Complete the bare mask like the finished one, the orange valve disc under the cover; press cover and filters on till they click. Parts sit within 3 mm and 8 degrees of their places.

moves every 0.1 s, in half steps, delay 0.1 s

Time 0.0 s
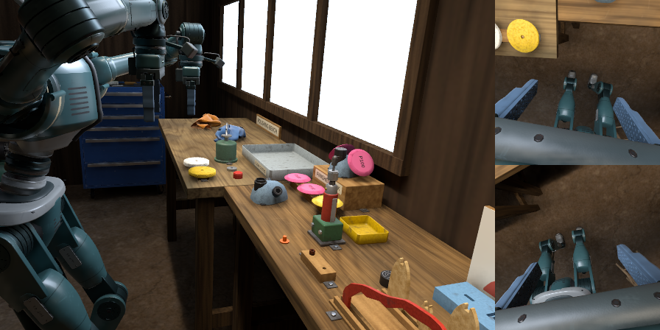C517 R449536463500600500512500401110e437493390 L460547542499600500512500401110e426507606

hold
B504499503
B513497511
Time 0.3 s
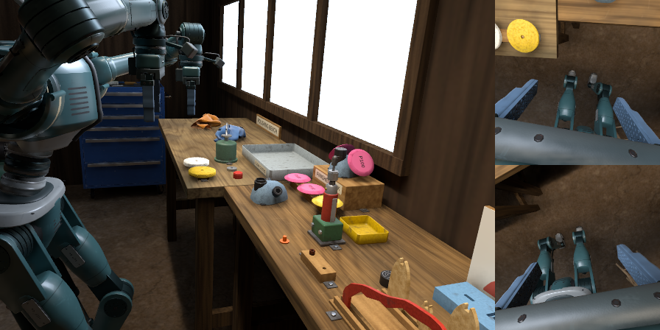C517 R449536463500600500512500401110e437493390 L460547542499600500512500401110e426507606

B526495522
B540492532
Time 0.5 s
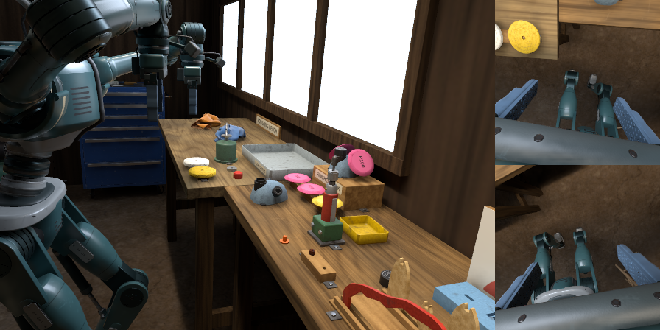C517 R454536465501600500515500401110e445493392 L463547544500600500515500401110e428506608

B551490541
B558489547
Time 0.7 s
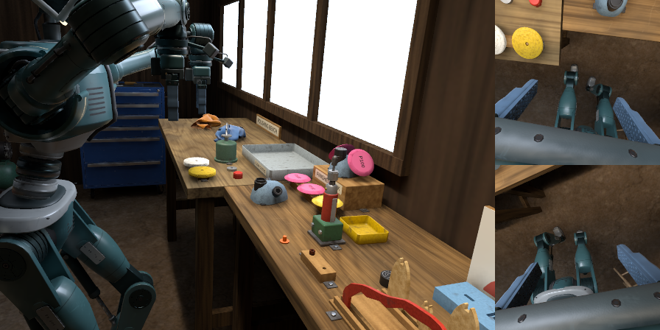C517 R466536469500600500521500402110e461493395 L471547549500600500520500402110e432506610

B563489551
B565489553
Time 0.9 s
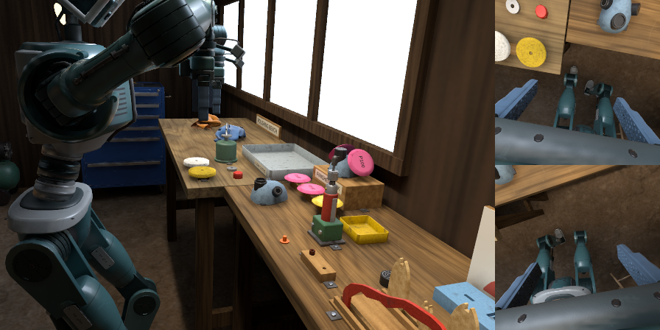C517 R481536476500600500528500404110e482493402 L480547555500600500528500404110e436507613

B563489551
B558490547
